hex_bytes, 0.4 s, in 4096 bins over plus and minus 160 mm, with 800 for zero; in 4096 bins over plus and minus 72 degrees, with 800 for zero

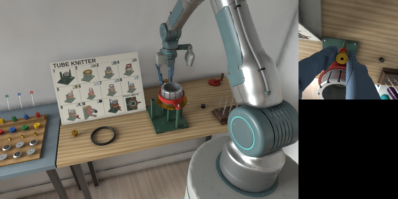R 80 573 919, -1 100 -1, 100 1 8, 25. Base. Camera 727, -2 60 80, 100 3 0

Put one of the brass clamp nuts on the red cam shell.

7DA7FC8017F1800974FFF800800800
